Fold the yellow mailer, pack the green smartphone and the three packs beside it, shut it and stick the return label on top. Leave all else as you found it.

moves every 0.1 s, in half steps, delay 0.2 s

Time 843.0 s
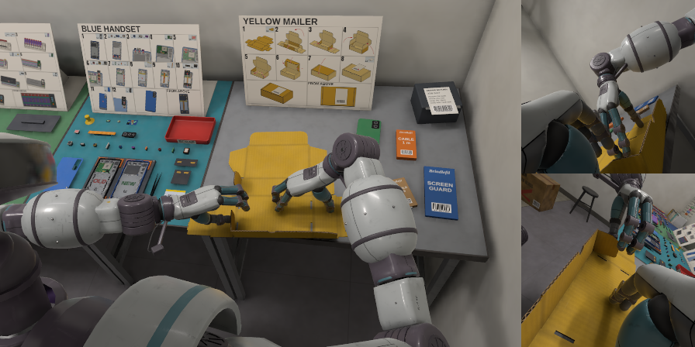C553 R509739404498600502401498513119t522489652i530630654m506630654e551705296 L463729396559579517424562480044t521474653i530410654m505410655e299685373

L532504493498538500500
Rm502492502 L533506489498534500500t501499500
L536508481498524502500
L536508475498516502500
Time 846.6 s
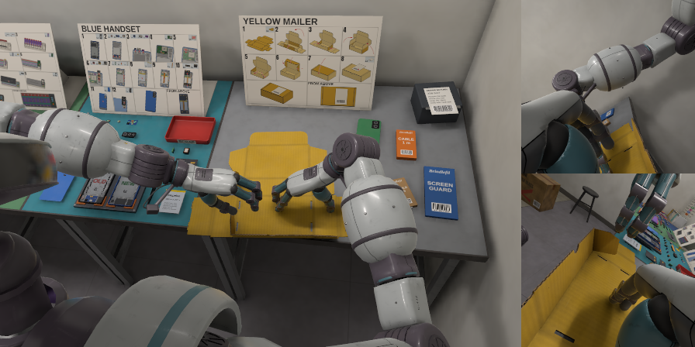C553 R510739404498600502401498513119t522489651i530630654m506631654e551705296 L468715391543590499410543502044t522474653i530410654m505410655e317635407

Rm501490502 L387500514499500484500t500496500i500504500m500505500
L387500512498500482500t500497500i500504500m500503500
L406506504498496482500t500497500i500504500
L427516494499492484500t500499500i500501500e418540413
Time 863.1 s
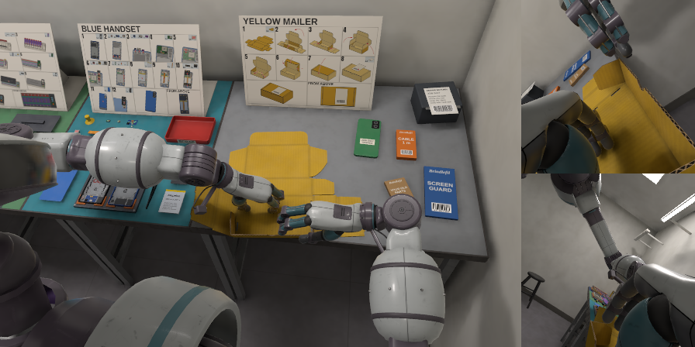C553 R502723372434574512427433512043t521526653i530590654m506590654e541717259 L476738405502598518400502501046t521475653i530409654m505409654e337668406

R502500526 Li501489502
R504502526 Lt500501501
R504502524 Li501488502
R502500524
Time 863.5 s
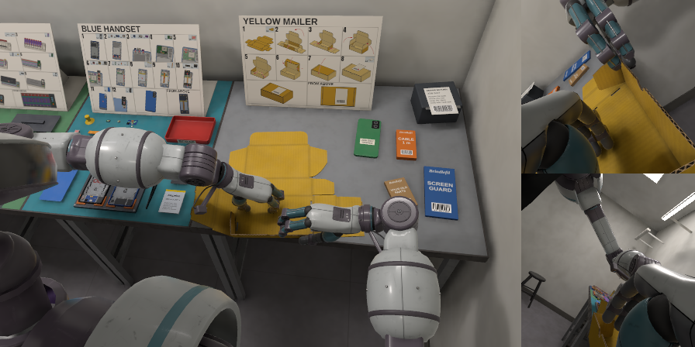C553 R502725376434574511427433512043t521526653i530590654m506590654e541717264 L477738405502598518400502501046t521475653i530409655m505409654e337668406

R502502524
R504500522 Li502488501
R504494504500500496500t500499499
R505486486499500494500 Lt500502500
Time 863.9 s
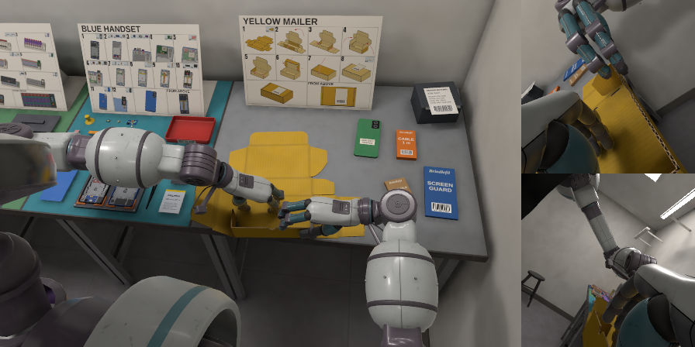C553 R502725380434574511427433512043t522526653i530590654m506590654e541717269 L476738405502598518400502501046t521475654i530409655m505409654e338668406

R507474483497500488500
R507468489496500482500t499500500 Lt500502499
R508460497496500478500
R506460503496500476500
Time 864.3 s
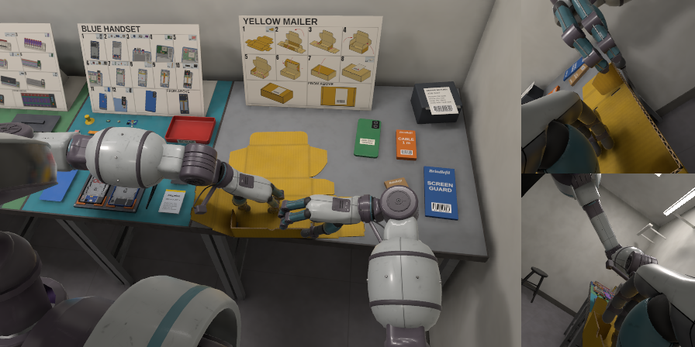C553 R503721378440579510422439513044t522525653i530590654m506590654e545714266 L477738405502598518400502501046t521475654i530409655m505409654e338668406

R504474504497500484500 Lt500499500
Li501488501
hold
hold
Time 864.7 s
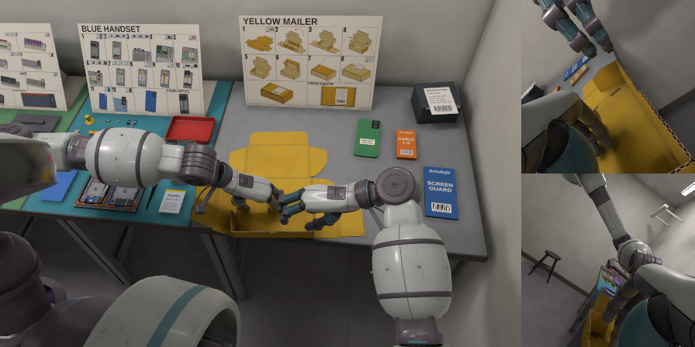C553 R504714378451587508414451515044t521525653i530590654m506590654e551709268 L476738405503598517400502501047t521477653i530409655m505409654e337668406

R529502538499504492500t500501500i500499500m500499500 Li501488501
R555502574496506482500t500504500i500496500m500495500 Lt500498500
R564502589496506478500t500508500i500492500
R562508587496506478500t500509500i500496500m500495500
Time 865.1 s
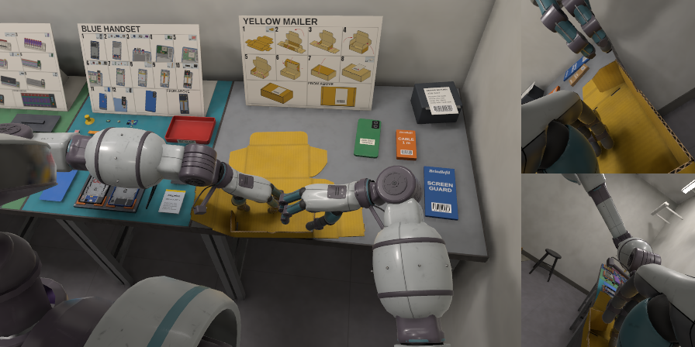C553 R509714382455589509413454516043t521526653i530590654m506589654e553707275 L476738405502598518400502501047t521476653i530408654m505409654e337668406

R555516584496502480500t500503500i500496500m500495500
R549528582497496484500t500502500i500496500m500495500
R543546583499488488500i500499500m500499500 Lt501498500
R539558583501484492500t501513497i500492498m500497498
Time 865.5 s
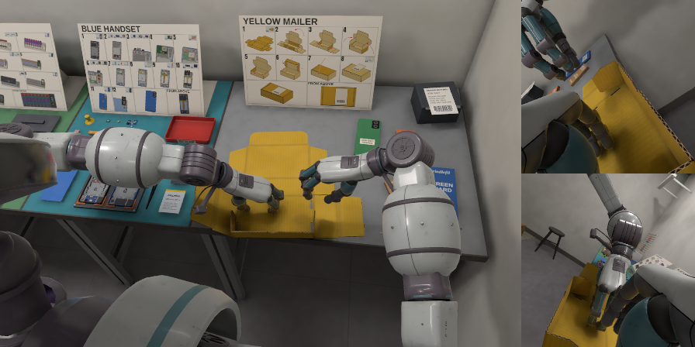C553 R522717400468595506407468519029t521534653i530583654m506582654e555701293 L476738405502598518400502501047t521476653i530408654m505409654e337668406

R530564574499484492500t500501500i500499500m500499500
R523564562499486494500t500503500i500498500m500498500 Li501489501
R514558541501492494500t501509497i500493498m500495499
R506550522502496496500t500499500i500501500m500500501
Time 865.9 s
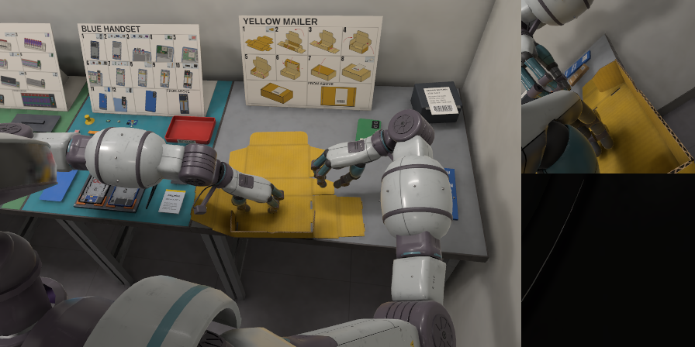C553 R529729417472596502404472509019t522539652i530578654m506580654e551698313 L476738405502598517400502501047t521476653i530408654m505409654e337668406

R503538508t500495502i500503501m500502501
R502528504i500506502
R502518502 Lt501498500
Li501489502
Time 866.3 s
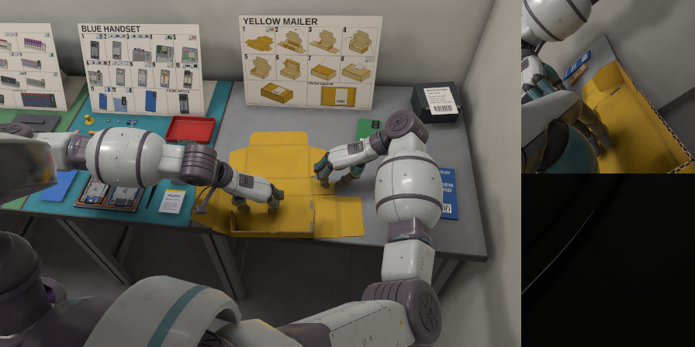C553 R531738421474596502404474506021t522538653i530579654m506579655e549698316 L476738405502598518400502501047t521476653i530408654m505409654e338668406

Rt499496500 Li501490502
hold
R498510502t499495501
R488510503
R480510502t498495501
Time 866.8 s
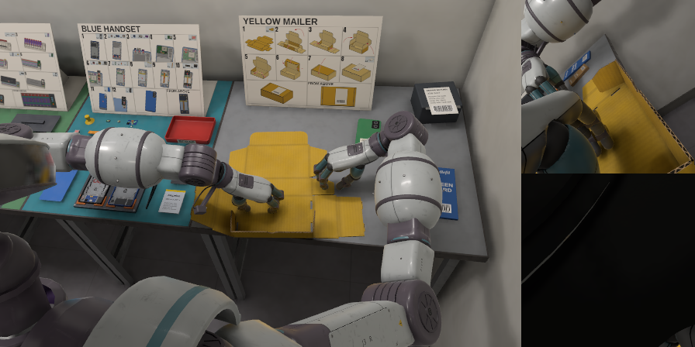C553 R531738421475597502403474506021t522538652i530580655m506580655e549698316 L476738405502598518400502501045t521475653i530409655m505409654e337668406

R474512502 Li502489501
R470512503
R476504504t499503500
R486492503t500505500
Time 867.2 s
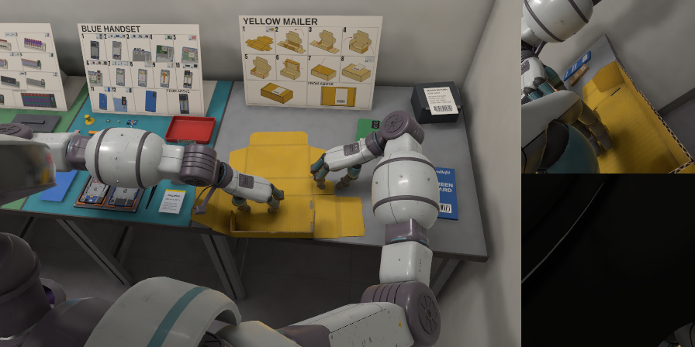C553 R528737421476597502403476506030t521530654i530580655m506580655e548699315 L476738405502598518400502501045t521475653i530409655m505409654e337668406

R492478505t500505500
R488470503t500508499
R478468504t500509498 Lt500500501
R470468505t500511498
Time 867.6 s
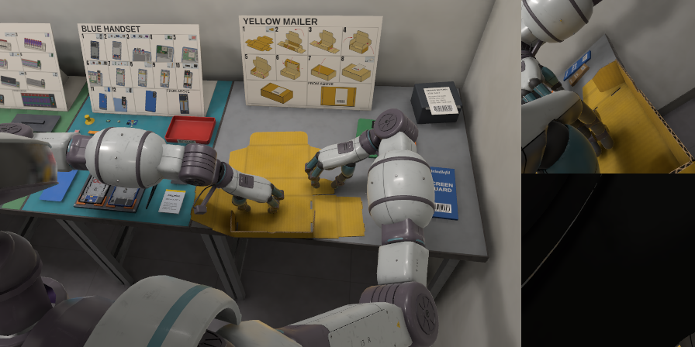C553 R525734421475597502403475506031t521529655i530580655m506580655e548699315 L476738405502598517400502501045t522475653i530409655m505409654e337668406

R458470506t501514498e498500504
R454476504t501516497
R464492503t501519496 Lt500500499
Rt502520496 Lt500501499
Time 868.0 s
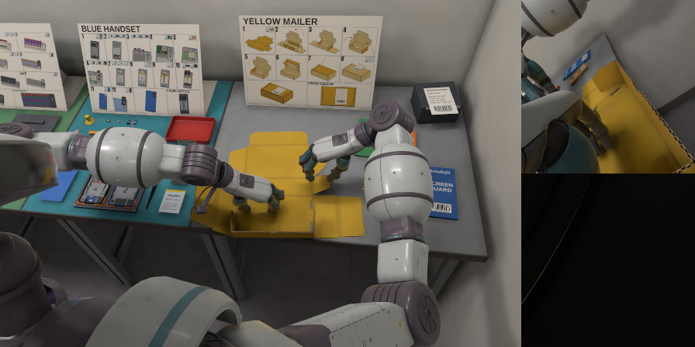C553 R519726421476597502403476506033t520526655i530580655m506580655e549698316 L477738405501598518400501501045t522475654i530409654m505409654e338667406

Rt502517496
Rt502508498 Li501489502
R502510504t502498501
R524502502498500504500t501493503
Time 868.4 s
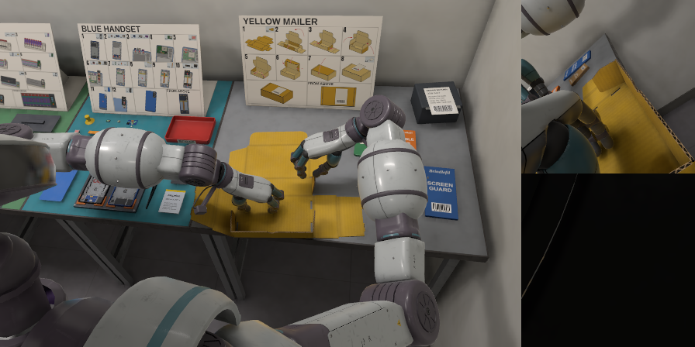C553 R515725422475597502403475506011t521549649i530580655m506580655e548699316 L476738405502598518400502501045t522474653i530408655m505409654e337668406

R548498500499500506500t501490504
R558508499501500508500t501489503
R556522497501500510500t499492502
R544536498499500512500 Li501489501
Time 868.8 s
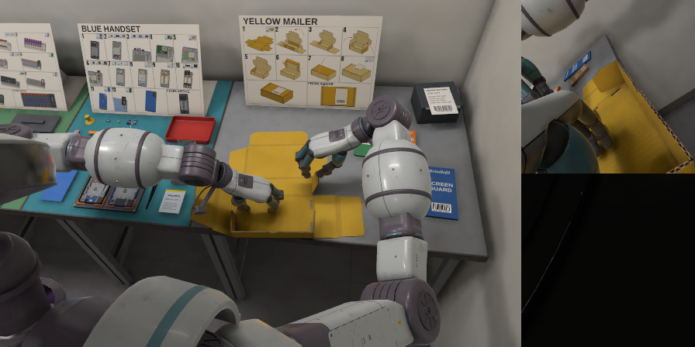C553 R522724421472596502404472506017t522543652i530580655m506580655e550697316 L476738405503598517400503501046t522475653i530409655m505409654e337668406

R532544501499500512500
R514548503501500508500
R498544502500500504500
R484520501
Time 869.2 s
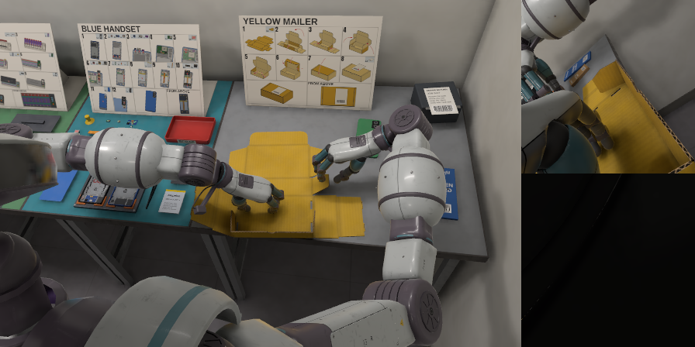C553 R530731421464593502407464506023t522536654i530580655m506580655e548698317 L477738405503598517400503501046t522475653i530409655m505409654e337668406

R476494502
R466480505500500496500
R458482504499500490500 Li501488500
R450484504499500486500
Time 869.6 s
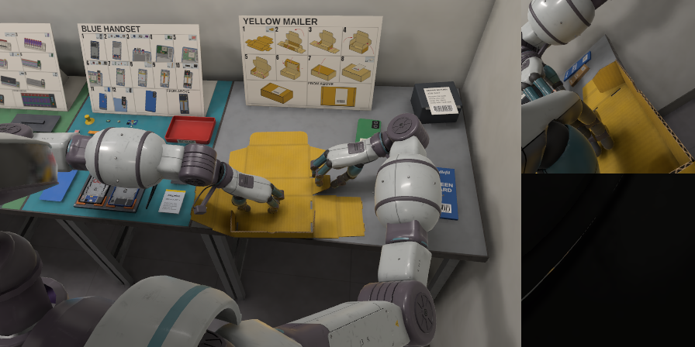C553 R526733421463593503407463506024t522536654i530580655m506580655e547700316 L477738405503598517400502501046t522475653i530409655m505409654e337668406

R446488505499500486500
R444494505499500490500t500500499 Lt499501501
R446502505
R450512504500500500500 Li501490502
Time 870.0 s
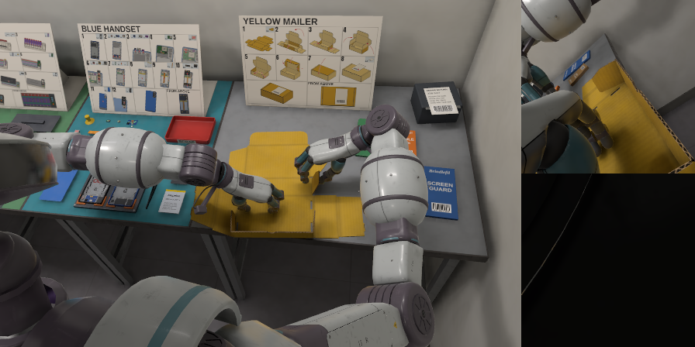C553 R515730422473596502404473506024t521535654i530580655m506580655e546702316 L476739405502598518400501501046t522475653i530408654m505409654e338668406

R454522506
R462530505
R474532504500500500500t500502500
R500508502500500496500 Li501491502
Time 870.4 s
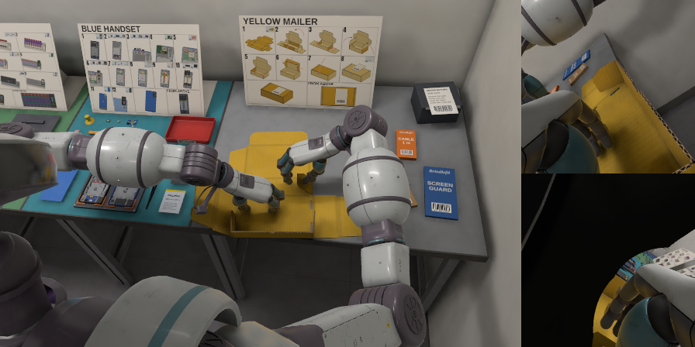C553 R504733422474597502404474506025t521535653i530580655m506580655e542705316 L477738405501598518400501501046t521475654i530408654m505409654e338668406

R530480499499500490500 Lt500502500
R548472500498500482500
R552486500498500476500
R550500498498500474500t500499500
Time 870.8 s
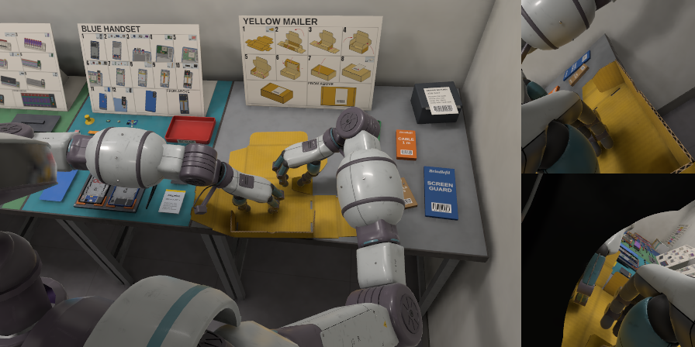C553 R506732422480598501402480506023t521537653i530580655m506580655e544702316 L477738405502598517400502501046t521475654i530409655m505409654e338668406

R548512498498500474500
R532510499498500482500
R512506501
hold
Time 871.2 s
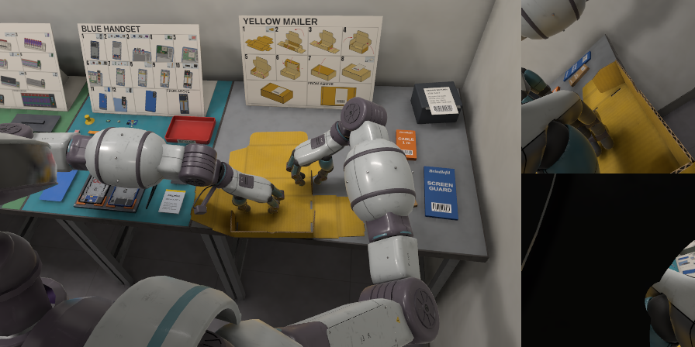C553 R517732421499600500400499506024t521536653i530580655m506580655e549698316 L477738405502598517400502501046t521475654i530409655m505409654e337668406

hold
Lt500501499i502490500
hold
hold
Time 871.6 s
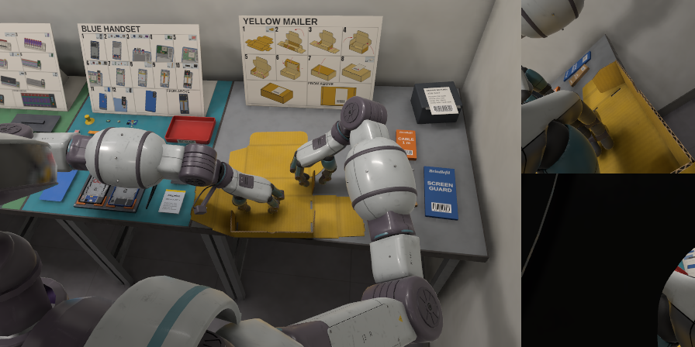C553 R517732421500600500400500506024t521536653i530580655m506580655e549698316 L477738405502598517400502501046t521476653i530409655m505409654e337668406

R500504502 Li501491501
hold
Lt500500501i501492502
R502504502
hold
R501504506t500502500i500497500m500497500 L498524502
R497502516t500504500i500495500m500495500 L498528502
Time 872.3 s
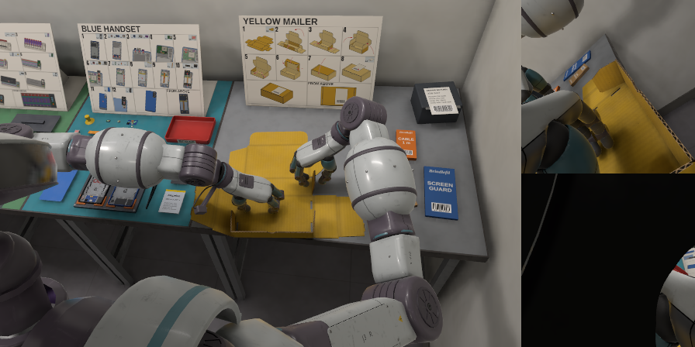C553 R517732421500600500400500506024t521536653i530580655m506580655e549698316 L477738405502598517400502501047t521475653i530408654m505409654e338668406

R496502520i500495500m500495500 L498532502
R497502514t500504500i500495500m500495500 L498536502
Rt500503500i500495500m500495500 L498540502
Rt500503500i500495500m500495500 L498544502
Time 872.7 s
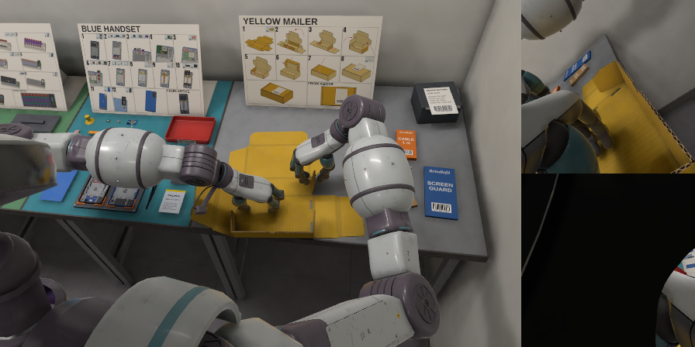C553 R516732423500600500400500506016t522539653i530575655m506575655e548697319 L477738405502598518400502501047t521475653i530408654m505409654e338668406

Rt500504500i500495500m500494500 L498546502
Rt500504500i500495500m500494500 Li501492502
Rt500504500i500494500m500495500
Rt500504500 Lt502499500
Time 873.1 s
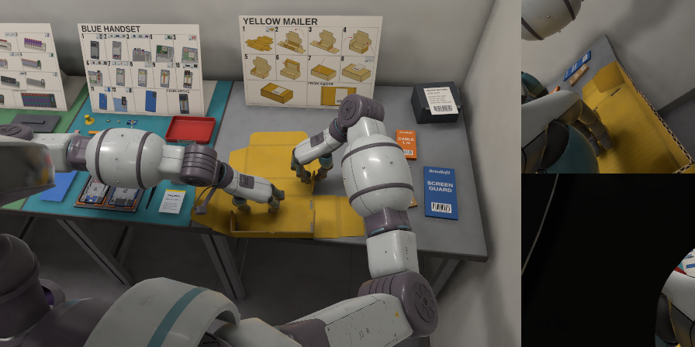C553 R516732423500600500400500506005t522543653i530569655m506569655e548697319 L477738405502598518400502501047t520476653i529409654m505409654e338668406

Rt500502499i500498499m500499499 Li502491502
Rt500508497i500495497m500497498 Lt502498500
R502502500504500500500t501514495i500492496m500495497 Lt502497501i502490502
R503494490512500499500t501515495i500491496m500494497
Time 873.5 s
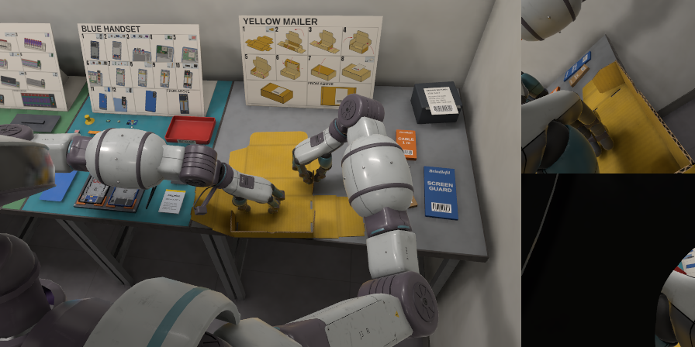C553 R516732423500600500400500506001t522545653i530566655m506566655e548697319 L477738405503598518400503501047t520477653i529410655m505409654e338668406

R502490480516500501500 Li503490501
R504490474518502500500i499491496e523508442 Lt503497500
R504494472518502500500t502515495i499491497e523506438
R501496470518500500500t503515495
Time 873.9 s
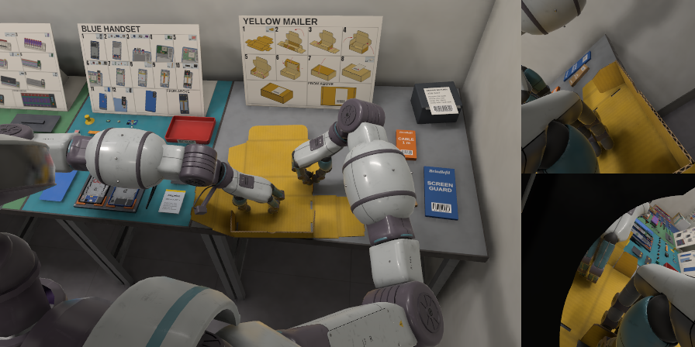C553 R516731420501600509400500506000t521546653i530565654m505565654e551699310 L477738405502598517400502501046t521476654i530409655m505409654e338668406

R501498468518500500500
R501504468518500500500 Li501491502
R501508470518500500500
R503512470518500498500
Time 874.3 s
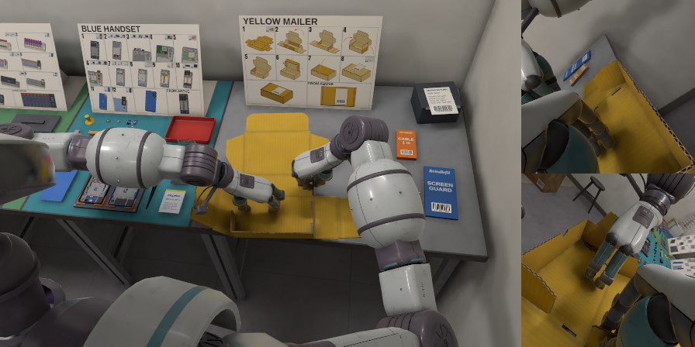C553 R516729415502597524400500507000t520546652i529565654m505565654e554702296 L477738405502598517400502501046t521475653i531408654m505409654e338668406

R501518470518500498500
R501522470518500500500t506515495i500491496
R502524472516500501500 Li501491502
R504528476516500501500 Lt503497500
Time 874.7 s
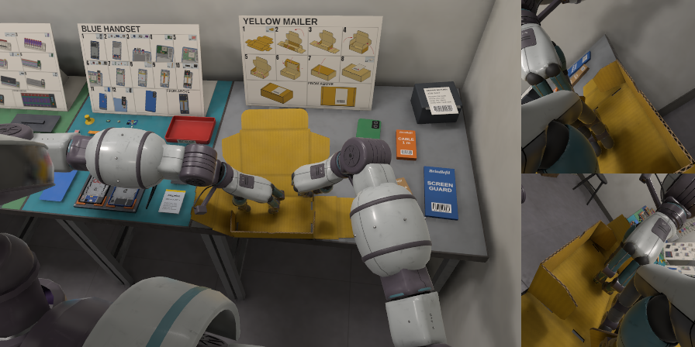C553 R515731409503592539400501507000t519547652i529565654m505565654e555704282 L477738405502598517400502501046t521475653i530409655m505409654e338668406

R504526482514500499500
hold
R504512500 Lt504497500i501491501
hold
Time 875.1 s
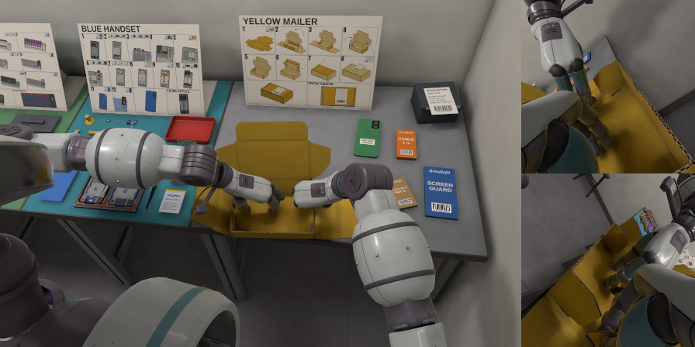C553 R515734404504587549400501507000t520546652i530565654m505565654e555705272 L477738405503598517400503501046t521476653i530409655m505409654e338668406

hold
Rt506518494i499489496m501494498 L498520502
Rt507526490i499484493m501492496 L498492502
Rt507527489i499483492m501491496 L500464500i501493501
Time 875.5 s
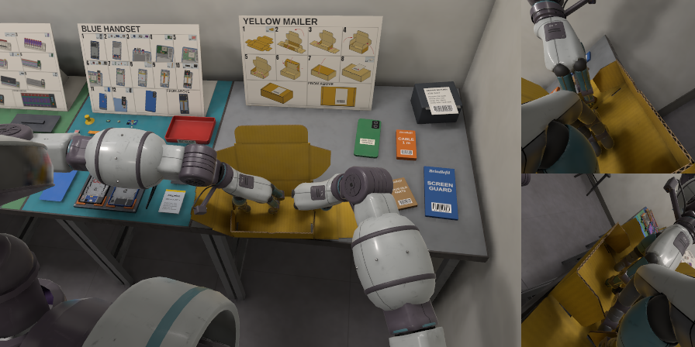C553 R515734404504587549400500507000t520547652i530565654m505565654e555705272 L477738404502598517400502501046t521475653i530408655m505409654e338668406

Rt507527489m501490496 L502438498t498498500i500503500m500501500e501462516
L496428494t497495500i499512499m500505500
L488428495498500502500i499514499m500508500
L467436495494502501500t499496500m500510500
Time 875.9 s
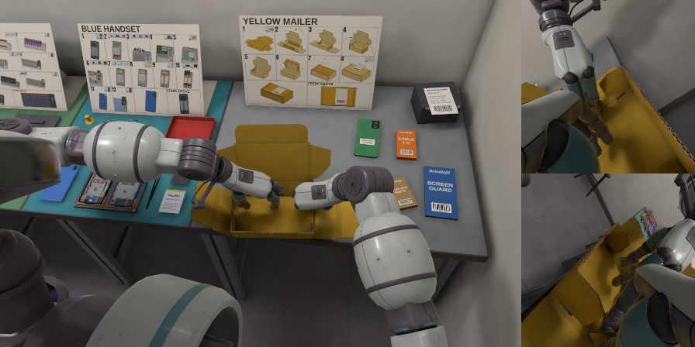C553 R515734404503587549400500506000t520547652i529564654m506565654e555705272 L476729404501598518400500501045t523472653i531403656m505409654e337662408

L448448496492502501500t500496500i500507499m500505500
L426464500490504497500t500496500i500506500m500504500
L416478505487504491500t500500499i500502500m501500500e401466466
L416490509487504483500t500493498i500505499m500503499
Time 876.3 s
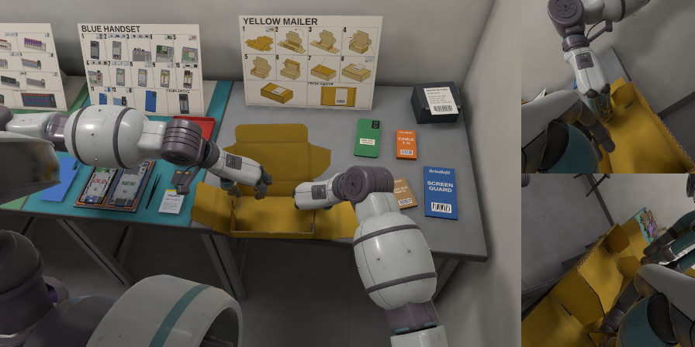C553 R515734404503587549400500506000t520547652i529564654m506565655e555705272 L468715403501599515400501502028t522467653i530417655m505419654e325654407

L423496511488506477500t500499500i500501500m500501500
Rt508527489i500484493m500490495 L427504510487506471500t500497500i500504499m500501500
L429504512487504467500t501491498i500507498m500503499
L433506514487504467500t500501500i500499500m500499500
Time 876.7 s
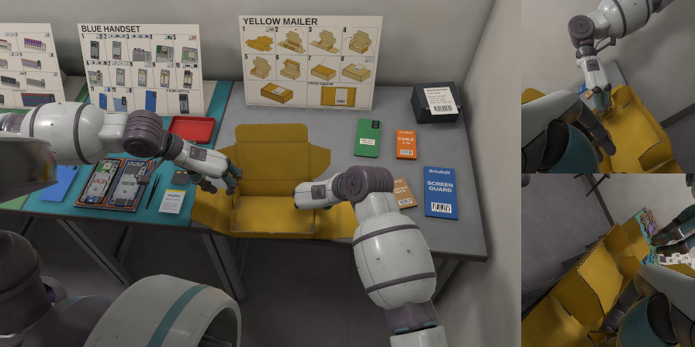C553 R515734404503587549400500506000t520547652i529564654m506565655e555705272 L451712404515599506401515506022t522463653i530421654m506421654e302650395

L439510515489504467500t499503501
L449514512493502468500m500498501e442540429
L459518510495500470500e454552432
L464520505496500472500e464552437
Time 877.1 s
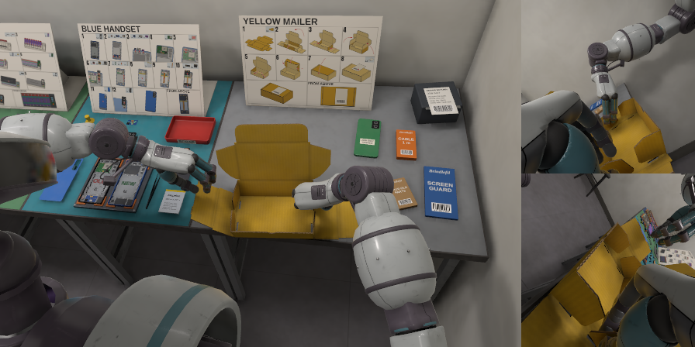C553 R515734404503587549400500506000t520547652i528564654m505565654e555705272 L438712406539592498408539507021t522462653i530421654m506420654e286653380

L466520507498498474500
L468522507498498474500
L468522505498500472500
L466522505498500472500
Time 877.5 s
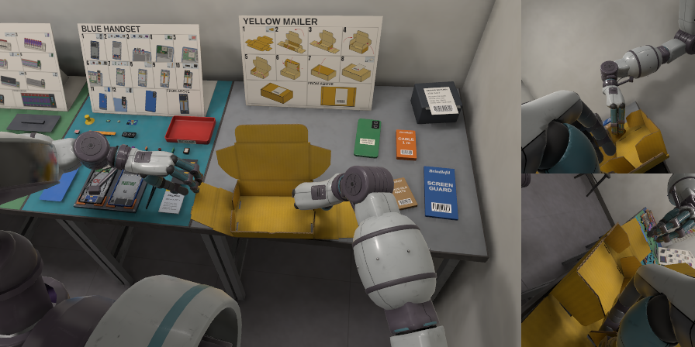C553 R515734404503587549400500506000t520547652i528564654m505565654e555705272 L431715407557582496418557506023t521464653i530420654m506420654e279663367

L470520507498498476500
L484514505499498486500
L496508502
hold
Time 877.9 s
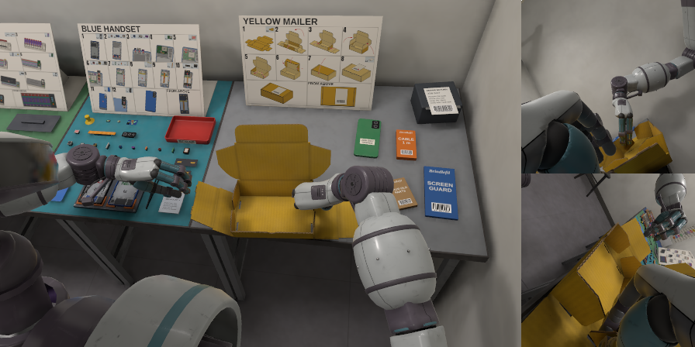C553 R515734404503587549400500506000t520547652i528564654m505565654e555705272 L425718408571570495430571505023t521464653i530420654m506420654e277673357

hold
Rt509527489
hold
L500502500
hold
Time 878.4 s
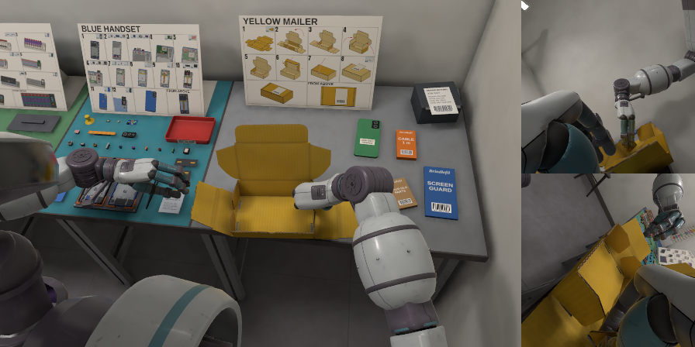C553 R515734404503587549400500506000t520547652i528564654m505565654e555705272 L425718408572570495430572505023t521464653i530420654m506420654e277673357

L500502500
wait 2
L494526503499500490500t500499500m500501500
Rt510532486i501481491m502489494 L490550503498500482500i500501500e520572458
Rt510533485i501480491m502488494 L502556498498500482500e532586455
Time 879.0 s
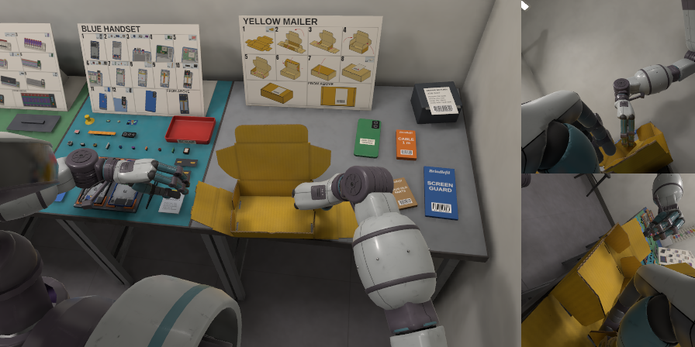C553 R515734404503587549400500506000t520547652i528564654m505565654e555705272 L424720408573568495432573505023t521463653i530420654m506420654e278675355

L518544498499500488500t500502500i500499500m500498500e537576467
Rt510533485m500488494 L534524499t500505500i500495500m500495500e536560481
L546506498t500502500i500498500m500498500e536546493
L552486498500500502500t500504500i500496500m500496500e532536499
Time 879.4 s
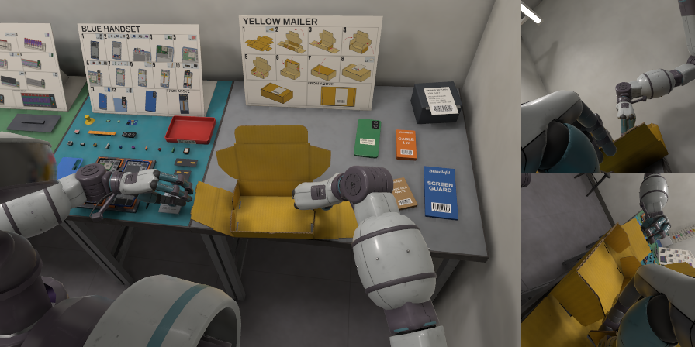C553 R515734404503587549400500506000t521548652i528564654m506565654e555705272 L427729408580560494440580504025t521465653i530419654m506419654e285692348

L554478495t500502500i500499500e529524508
Ri500478489m501491495 L556478495t500505500i500495500m500494500e526514520
L554476497500500502500t500501500i500499500m500497500e524508526
L556486497t500504500i500496500m500494500e528510526
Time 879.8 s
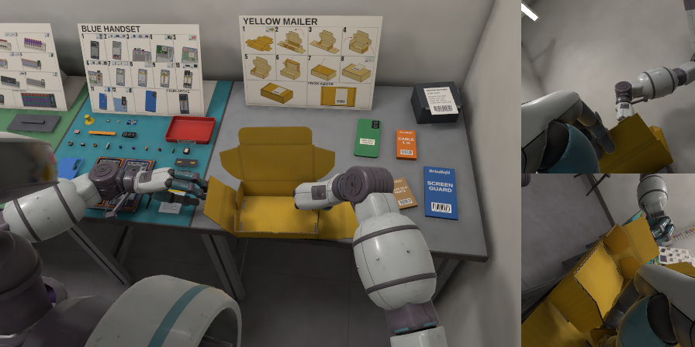C553 R516734404504587549400500507000t522548652i529565655m505563654e555705272 L439724407579561494439579505033t521469653i530416654m506415654e292697349

L558494497t500502500i500499500m500497500e532514525
L558504497t500505500i500495500m500493500e536518523
L556516495500500502500t500507500i500493500m500491500
L552522496501500506500t501508500i500492500m500489500
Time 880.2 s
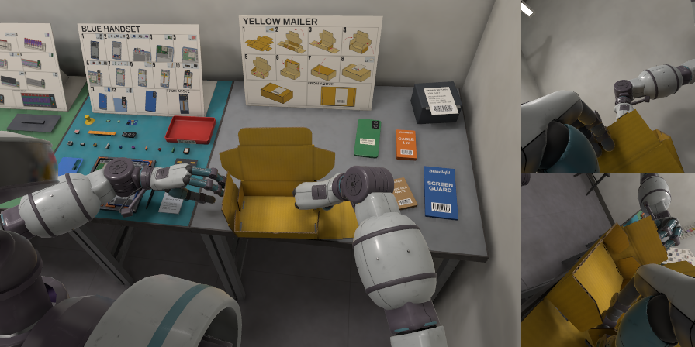C553 R516734405504587549400500507000t523548652i532565655m505563653e555705272 L451723407579561494439579504041t521472653i530412654m506409654e299700355

L546524498501500510500t501501500i500499500m500497500
L538522497502500518500t500502500i500498500m500500501
L530518497502500526500t500497500i500501500m500500501
L520512500503498532500i500502500m500503500
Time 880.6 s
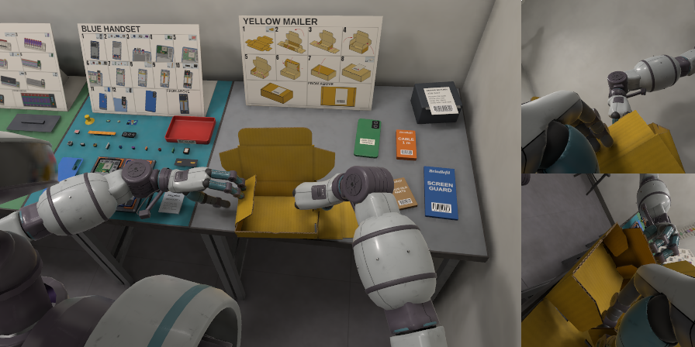C553 R516734405504587549400501507000t523548652i532565655m505563653e555705272 L461728406574567494433574505052t522477653i530407654m506402654e305700362

L514514499503500534500t500499500i500500501m500501500e501420584
Rt506533485i496477489 L510512501503500532500t500495499i500503500m500502499e509422578
L508516501501500532500
L506516501501500532500m500502500
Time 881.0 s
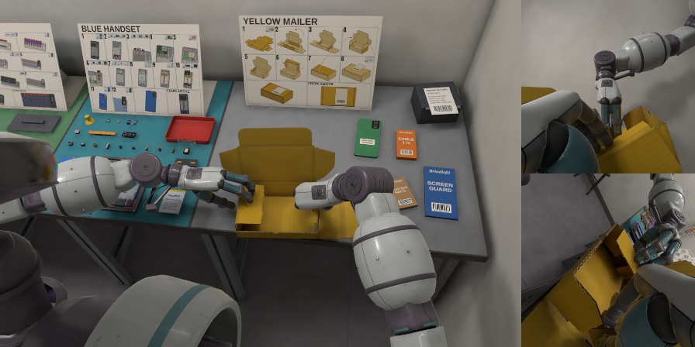C553 R516734405504587549400501507000t523547652i532565655m505563653e555705272 L464730405557582496418557506051t522475653i530404655m506402654e306685379

L504518502502500528500
L500516502502500520500
hold
hold
